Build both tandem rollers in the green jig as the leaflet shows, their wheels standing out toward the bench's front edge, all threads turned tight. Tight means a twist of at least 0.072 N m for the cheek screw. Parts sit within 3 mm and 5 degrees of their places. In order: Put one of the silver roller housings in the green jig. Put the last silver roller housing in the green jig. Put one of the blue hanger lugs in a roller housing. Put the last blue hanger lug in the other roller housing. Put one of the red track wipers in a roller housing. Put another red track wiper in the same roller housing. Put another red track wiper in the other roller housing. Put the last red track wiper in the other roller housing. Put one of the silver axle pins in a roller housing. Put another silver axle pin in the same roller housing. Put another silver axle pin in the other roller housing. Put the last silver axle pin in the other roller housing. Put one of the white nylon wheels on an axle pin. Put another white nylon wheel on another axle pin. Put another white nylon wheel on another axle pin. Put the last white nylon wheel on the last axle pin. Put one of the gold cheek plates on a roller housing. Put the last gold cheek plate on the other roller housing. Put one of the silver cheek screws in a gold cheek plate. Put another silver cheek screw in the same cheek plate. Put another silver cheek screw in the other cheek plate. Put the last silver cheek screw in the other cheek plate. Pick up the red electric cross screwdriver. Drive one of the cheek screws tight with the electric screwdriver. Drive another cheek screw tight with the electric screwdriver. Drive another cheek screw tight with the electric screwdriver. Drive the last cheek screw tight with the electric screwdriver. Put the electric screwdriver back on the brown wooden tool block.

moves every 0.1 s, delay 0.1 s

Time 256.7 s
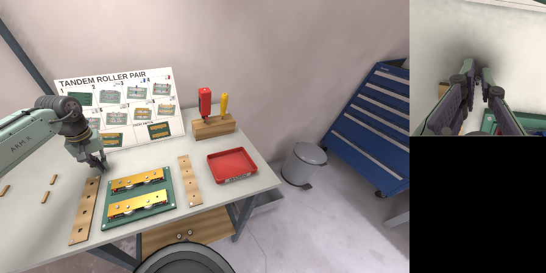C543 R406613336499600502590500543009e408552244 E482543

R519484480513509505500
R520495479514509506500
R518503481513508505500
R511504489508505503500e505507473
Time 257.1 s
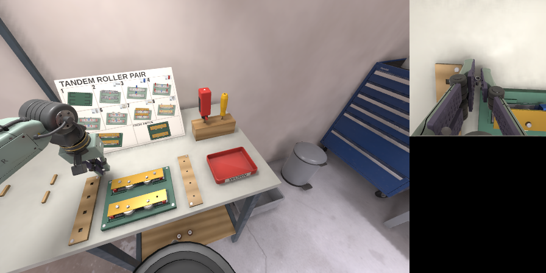C543 R414609328492597522595501532008e410554225 E482543

Re502503489
hold
R500501501
R500502500
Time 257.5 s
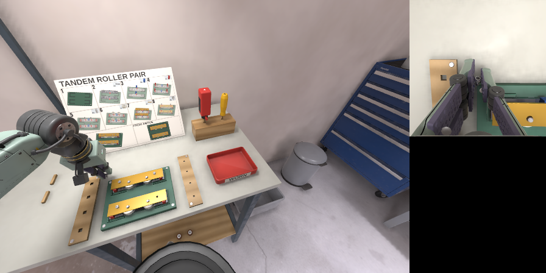C543 R415610327492597525595500530008e410555222 E482543

R500505500
R501509500500500499500
R501512500
R501511500e499504500
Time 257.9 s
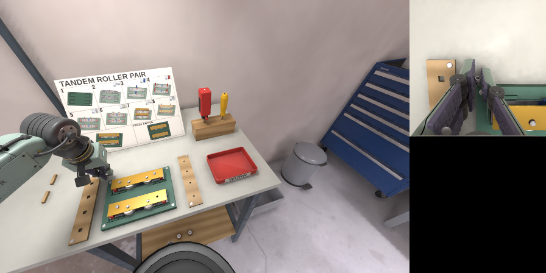C543 R415613327493597524595500530008e410556222 E482543

R501506498e501499499
R501502496499500500500
R501499496497500499500
R501497497494500498500
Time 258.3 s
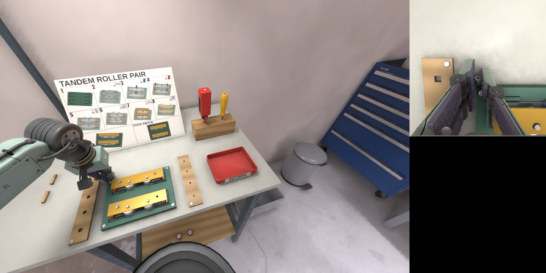C543 R415615326493597524595500530008e410556222 E482543

R501497497490500497500
R501497497487500496500
R501498497486500496506
R501498497487500496500
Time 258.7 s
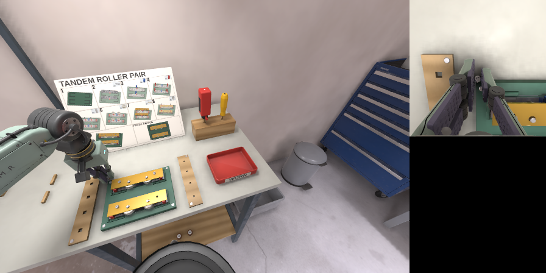C543 R415614325498600507595500530009e409553231 E482543

R501498497491500497500
hold
R500495500e502494501
R501489500500500500490
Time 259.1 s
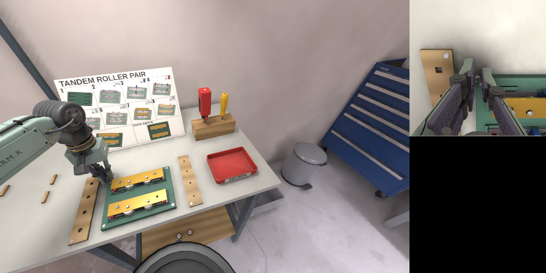C543 R416613325501600500595500530009e408552235 E482543

R508478498
R517470494e502495496
R530470489e501499494
R539476485
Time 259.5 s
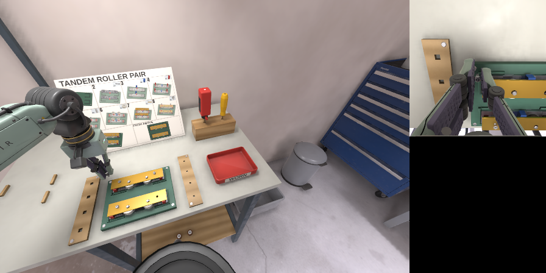C543 R421603323500600500595500530008e410549234 E482543

R546485482
R551491480
R553497480
R554500480e498503502
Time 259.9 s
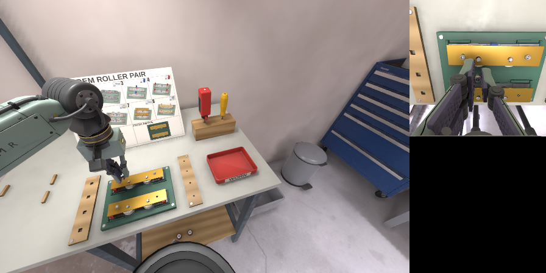C543 R443597314500600500595500530008e412545230 E482543

R551502481e496505506
R543503483
R530507488
R516509494500501499500
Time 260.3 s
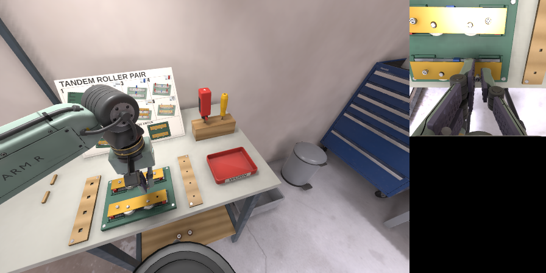C543 R460598308500600500595500530008e411546232 E482543

R507507498
hold
hold
hold
R500503500
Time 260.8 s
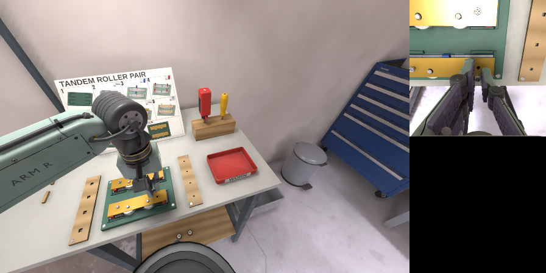C543 R463600307501600500596499529008e411546233 E482543

R501505501
R501506501
R501507501
R500509500
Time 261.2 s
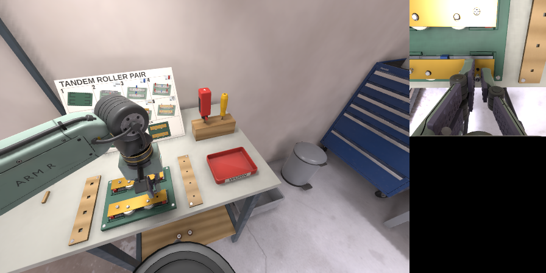C543 R463602307500600500596500529008e411547233 E482543

R500510500
R500509500
R500507500
R500504499
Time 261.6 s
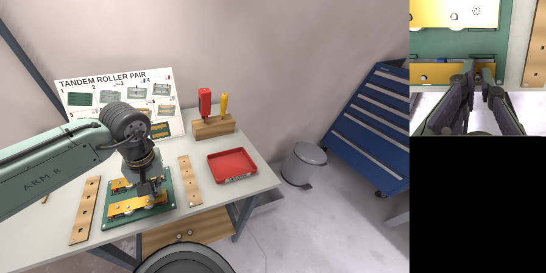C543 R463606307501600500596500529008e410548234 E482543

hold
R500502499
R500504500
hold
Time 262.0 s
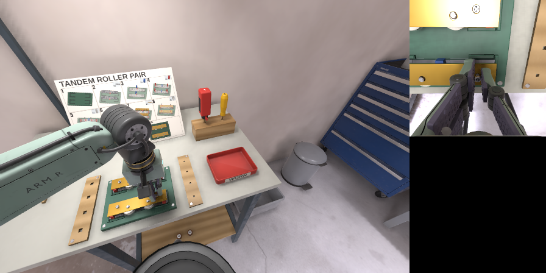C543 R463607307500600500596500529008e410549234 E482543

hold
R500499500e503495498
R500494500500500501500e503493499
R500489500500499501500
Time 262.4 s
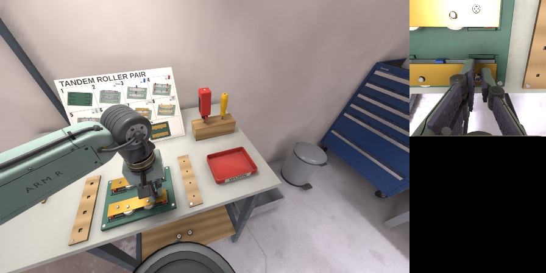C543 R463607307500600500596500529008e410548233 E482543

R500488500
R500488500
R500489500
R500492500
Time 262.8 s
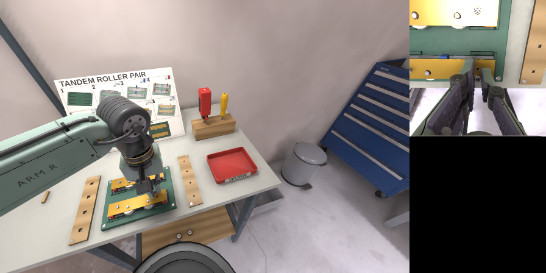C543 R463602307500600500595500530008e411546233 E482543

hold
hold
hold
R500503500
R500506500500499499500
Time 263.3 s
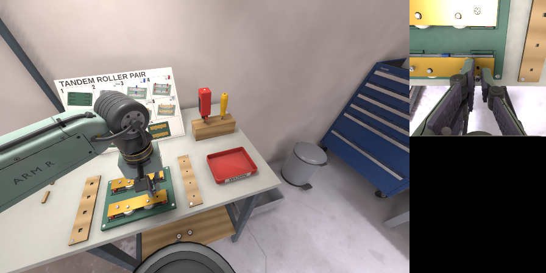C543 R463600307500600500595500530008e411545233 E482543

R500507501
R499506501
R500508500
R500510500
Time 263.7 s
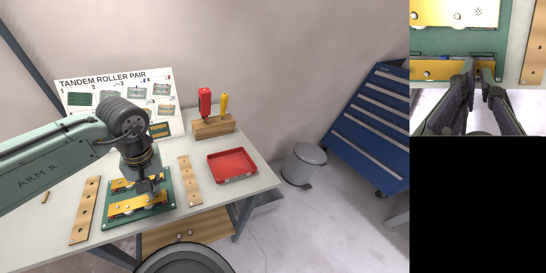C543 R463604307501600500595500531008e410547233 E482543

R500510500
R500507500
R500506499e501499499
R500505500
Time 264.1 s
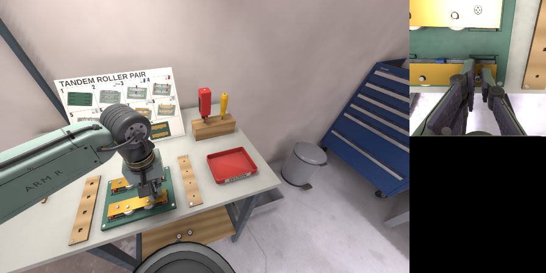C543 R463607307501600500595500531008e410548234 E482543

hold
hold
R500501500500500500510
R500501500500500500509
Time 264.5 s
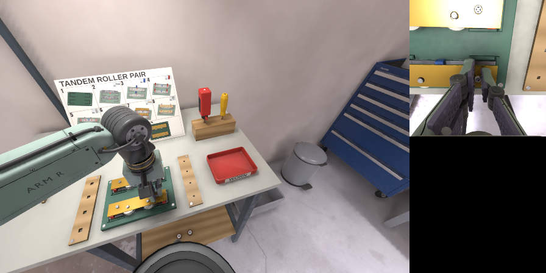C543 R463608307500600500595500531010e410548233 E482543

R500500500
hold
R500498501
R503487508500496500500e500496510
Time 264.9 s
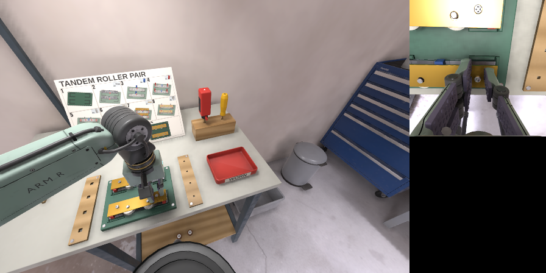C543 R463608307500600500595500531017e410548233 E482543

R508475516500491500500e499496524
R513470527500485500500e499496541
R517470536500480500540e503490550
R519469541500477500540e509485554
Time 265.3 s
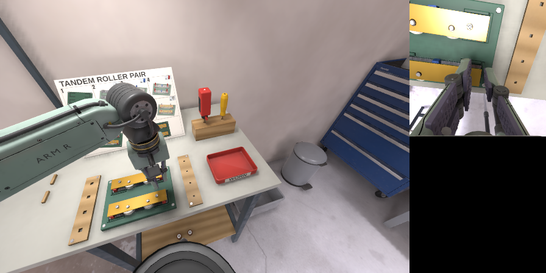C543 R467598315501600500589500546017e410546243 E482543

R520469542500477500540e512486553
R520470541500477500500e513492552
R519470541500477500500e517489547
R519469541501477500500e520490546
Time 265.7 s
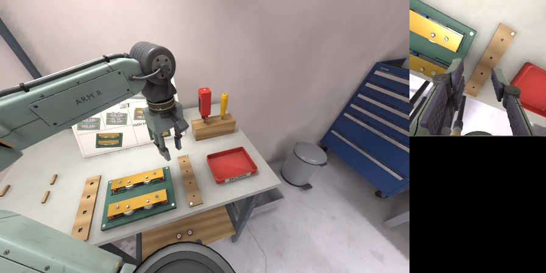C543 R475584333501600499568500573043e414541265 E482543

R519470540501477501500e522489542
R519470541501477500500e525492543
R520469542501477500500e529488539
R519470541501477500500e531489537
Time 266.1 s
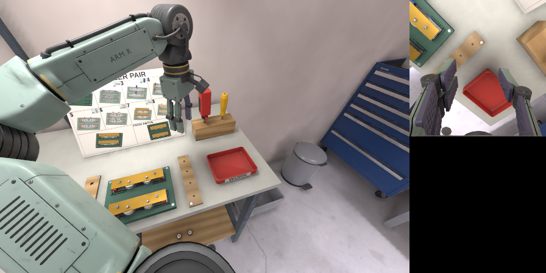C543 R484569353501600499536501593058e427535288 E482543

R519470541501477501500e534491537
R519474543501476501500
R520479543501476500500
R521484545501475500500
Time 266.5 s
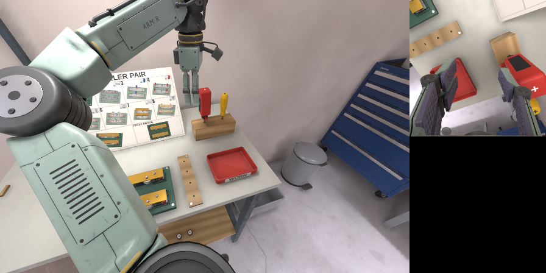C543 R492559368500600499507501600058e439532300 E482543

R521490546501475500500
R517501539501479501500
R512510528501485501500
R506509515501492500500
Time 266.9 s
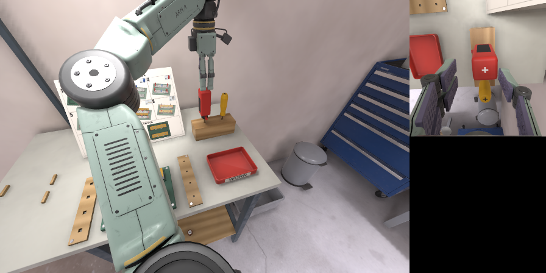C543 R500556385500600499474501597058e457530312 E482543

R501504506501497500500
hold
hold
R500509499501501500500
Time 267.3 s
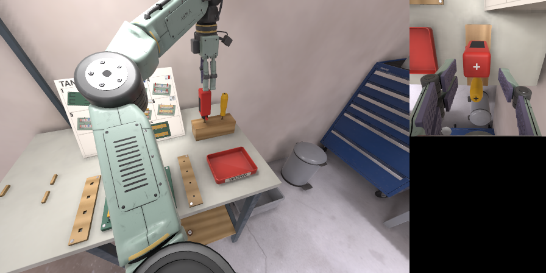C543 R501558387500600499469501595058e460531315 E482543

R501519499e489503496
R500524500501501500500
R500525500
R500527500
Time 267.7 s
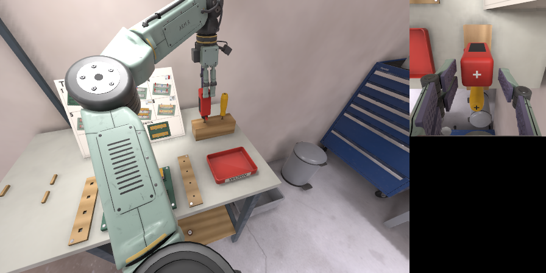C543 R501567387500600501471499596058e455534314 E482543

R500526500
R500525500
R500524500
R499521500e494505500
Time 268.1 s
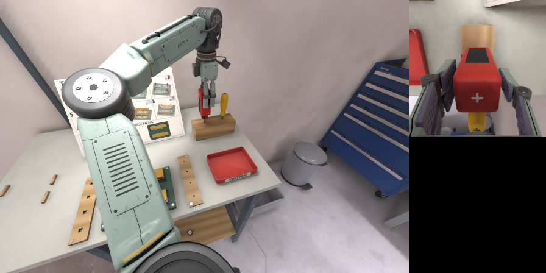C543 R501577387500600501471499596058e452537314 E482543

R500517500
R500509500
hold
hold
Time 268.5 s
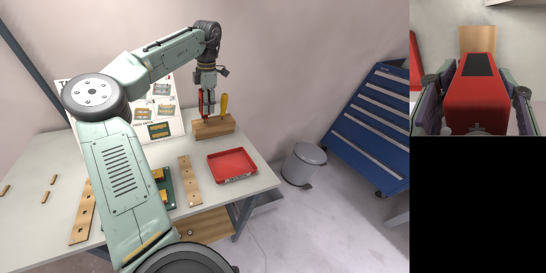C543 R501583387500600501471499596058e450540314 E482543

R500499500500500500473
hold
hold
hold
hold
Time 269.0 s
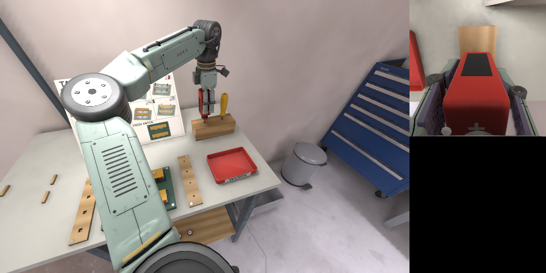C543 R501583387500600501471499596046e450540314 E482543

hold
hold
hold
hold
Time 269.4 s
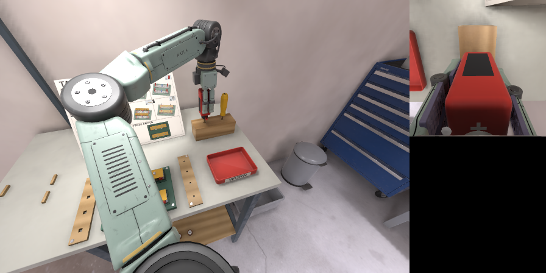C543 R501583387500600501471499596042e450540314 E482543

hold
R500494500
R500487500
R500479500
R500474499
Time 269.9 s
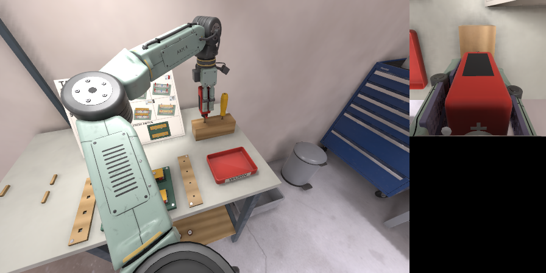C543 R501579387500600501471500596042e451539314 E482543

R500472499
R500472500
R500472500e511488498
R499475498e509488497
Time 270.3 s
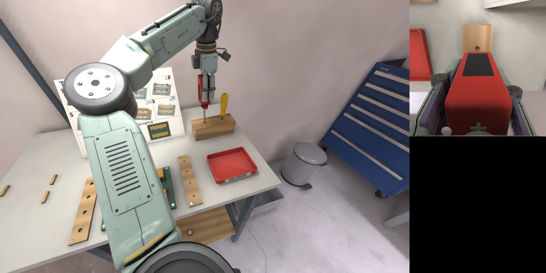C543 R501567387500600501471499596042e455534314 E482543

R495479491e500489492
R489486483
R480493473e472499481
R475499465e462507477
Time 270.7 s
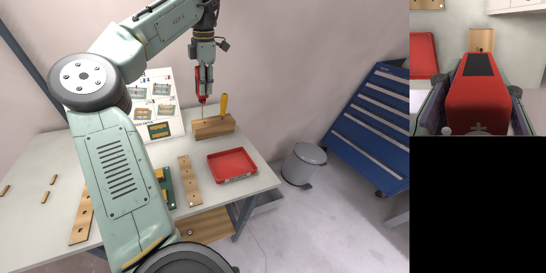C543 R498561382500600501471499596042e454531311 E482543

R471504460
R470505457
R470505456
R470505456
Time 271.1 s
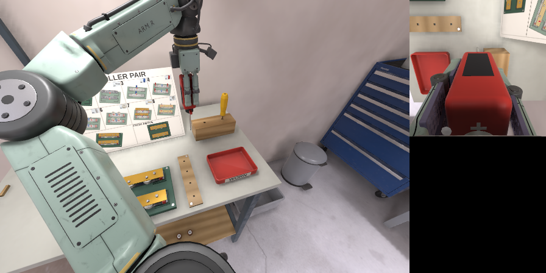C543 R486562365500600502471498596042e437533299 E482543

R470506457
R469506456e471505455
R469506457500500500500e476501450
R470505456e478505451
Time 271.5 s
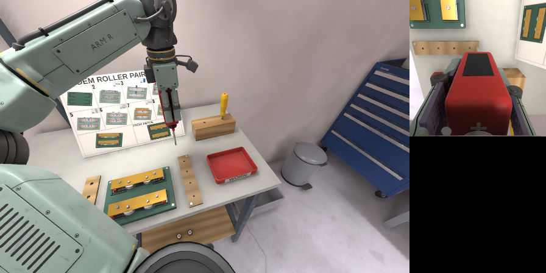C543 R473565347500600502471498596042e423536281 E482543

R470505456e479512454
R471506458e481516457
R477507468e487514466
R485507479
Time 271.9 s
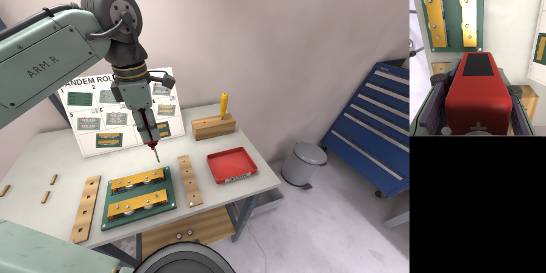C543 R461568329500600503471498596042e414540261 E482543

R493505491
hold
R500499500
hold
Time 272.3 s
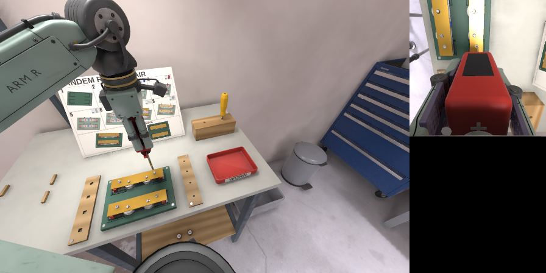C543 R458570326500600502471498596042e412543255 E482543

hold
R500502499
R501505498
R501507499
R500507499
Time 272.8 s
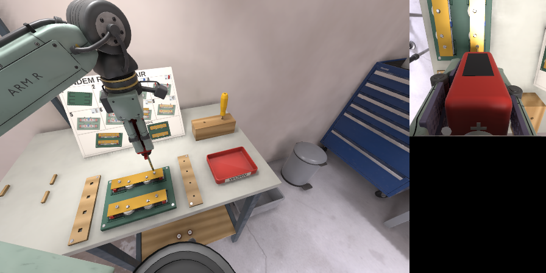C543 R458571325500600502471498596042e411543255 E482543

R500508500
R500509500
R500506500
hold
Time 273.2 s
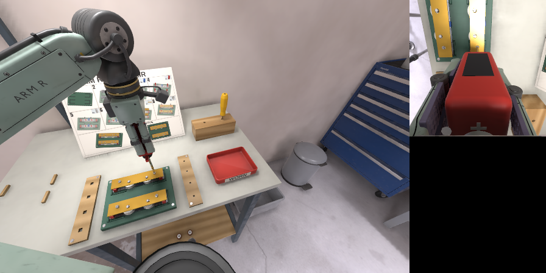C543 R458573326500600502471498596042e411545255 E482543

R499507500
hold
hold
hold
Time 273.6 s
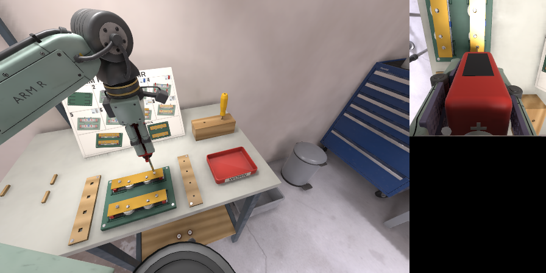C543 R458573326500600502471498596042e411545255 E482543

hold
hold
R500507500
hold
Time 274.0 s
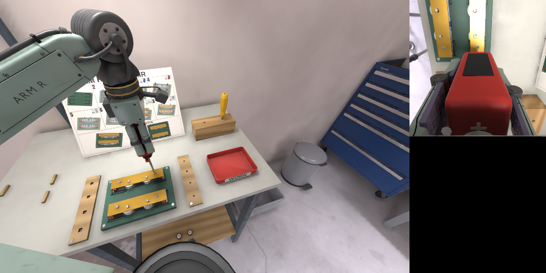C543 R458574326500600502470498596042e411545255 E482543

Re500498496
Re502494494
Re503492492
R500507500e503493493
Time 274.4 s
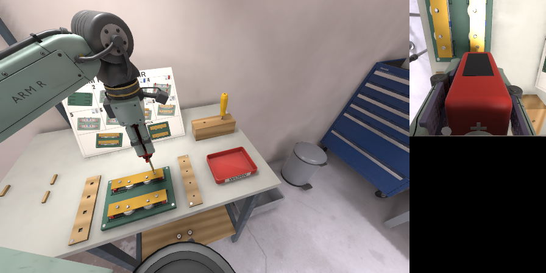C543 R458574326500600502470498596042e412542253 E482543

Re501496496
hold
hold
hold
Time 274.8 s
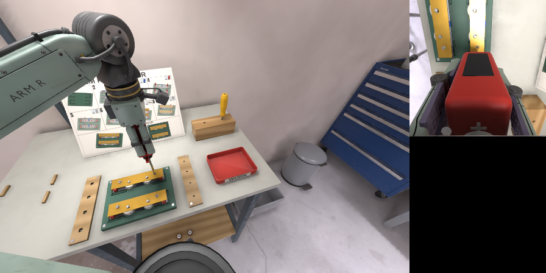C543 R458574325500600502471498596042e412541252 E482543

hold
hold
R499506500
hold
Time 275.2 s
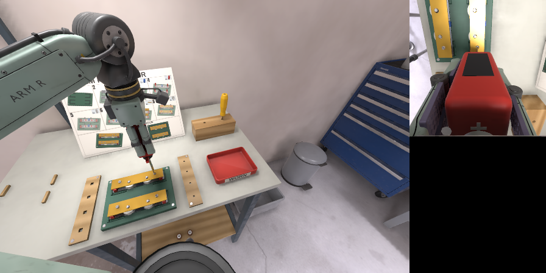C543 R458574325500600502471498596042e412541252 E482543

hold
R500506500
hold
R500506500
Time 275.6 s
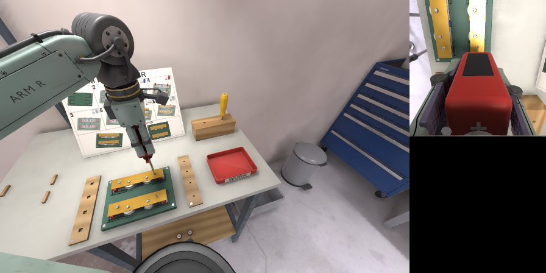C543 R458575325500600502470498595042e412541252 E482543

hold
R499506500
hold
hold
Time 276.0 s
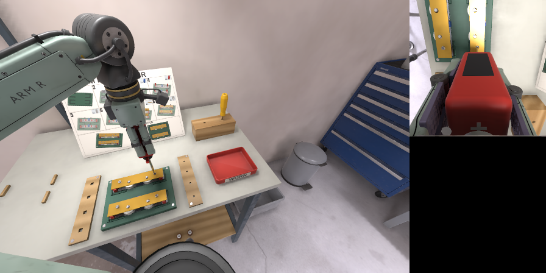C543 R458575326500600502470498595042e412541252 E482543

hold
hold
R500507500
hold
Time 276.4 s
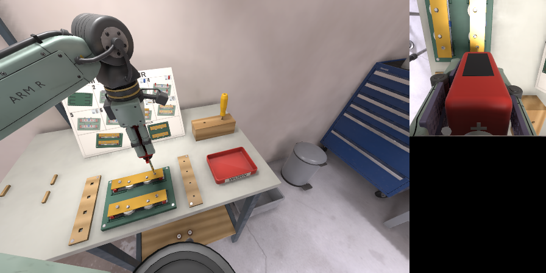C543 R458575326500600502470498595042e412542252 E482543

R500507500499501500500
hold
hold
R500504500499497500500
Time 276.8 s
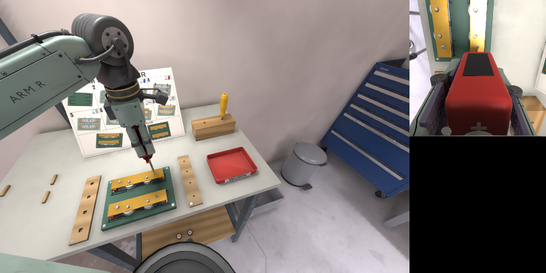C543 R458575326500600502469498595042e412541252 E482543

R500502501499492500500
R500501501499490500500
R500500500500492500500
R500499500500495500500
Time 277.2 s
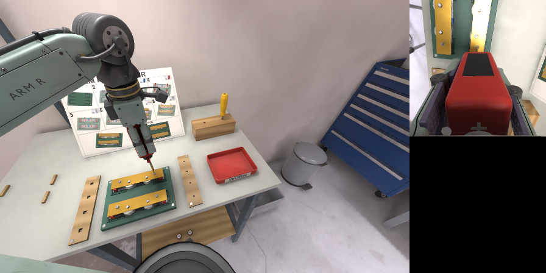C543 R458575326500600502458499591042e413540251 E482543

R500497500
R500494500
R499491499
R490489496500502500500
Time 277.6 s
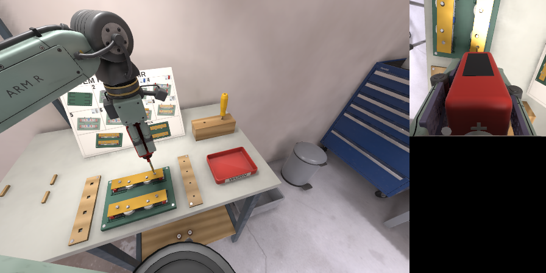C543 R458573326500600502456499590042e413539250 E482543

R479488493500503500500
R467490490500505500500
R461493487499507500500e495512481
R458495486499507500500e497508477
